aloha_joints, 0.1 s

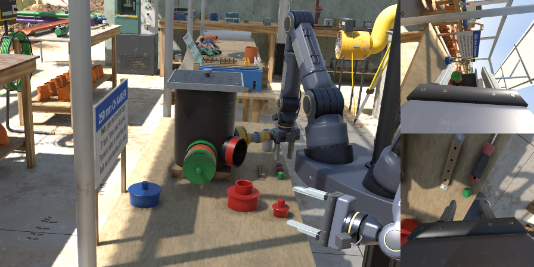R joints 104 24 5 131 8 6 -19, 17 -460 758, 0 0 -100, -100 -3 0, 54. L joints 36 44 -7 95 72 88 -71, 495 273 955, 45 -89 0, -15 -8 99, 69. Torso joints 496. Base. Camera 1105 1053 1420, -40 -86 -30, -91 41 4
[0.621, 0.770, -0.124, 1.664, 1.265, 1.531, -1.234, 0.63, 1.815, 0.417, 0.095, 2.285, 0.142, 0.098, -0.335, 0.49, 0.496, 0.000, 0.000, 0.000]

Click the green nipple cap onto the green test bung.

[0.621, 0.770, -0.124, 1.664, 1.265, 1.531, -1.234, 0.63, 1.836, 0.545, 0.122, 2.257, 0.140, -0.005, -0.346, 0.49, 0.496, 0.000, 0.000, 0.000]
